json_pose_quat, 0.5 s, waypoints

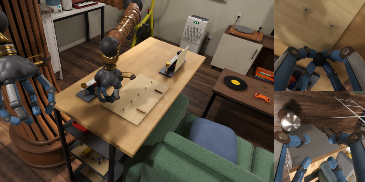R 615 -437 247, 54 -20 -82, 57 -63 52, 70, tips 0 -45 179, 44 0 179, 0 45 179, -45 0 179. L 641 -65 56, 0 0 -100, 94 -33 0, 28, tips 0 23 178, 23 0 178, 0 -24 178, -25 0 178. Camera 1039 -658 703, -30 71 -64, 88 47 11
{"right": {"position": [0.615, -0.437, 0.247], "rotation": [0.206, 0.877, 0.376, 0.217], "gripper": 0.070, "thumb": [0.000, -0.045, 0.179], "index": [0.044, 0.000, 0.179], "middle": [0.000, 0.045, 0.179], "ring": [-0.045, 0.000, 0.179]}, "left": {"position": [0.641, -0.065, 0.056], "rotation": [0.001, -0.817, -0.577, -0.001], "gripper": 0.028, "thumb": [0.000, 0.023, 0.178], "index": [0.023, 0.000, 0.178], "middle": [0.000, -0.024, 0.178], "ring": [-0.025, 0.000, 0.178]}}

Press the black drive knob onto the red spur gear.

{"right": {"position": [0.614, -0.437, 0.247], "thumb": [0.000, -0.044, 0.179], "index": [0.045, -0.001, 0.179], "middle": [0.001, 0.045, 0.178], "ring": [-0.044, 0.000, 0.179]}, "left": {"position": [0.641, -0.066, 0.062], "rotation": [-0.002, -0.817, -0.577, -0.004], "gripper": 0.014, "thumb": [0.000, 0.016, 0.174], "index": [0.012, 0.000, 0.172], "middle": [0.000, -0.013, 0.173], "ring": [-0.014, 0.000, 0.173]}}
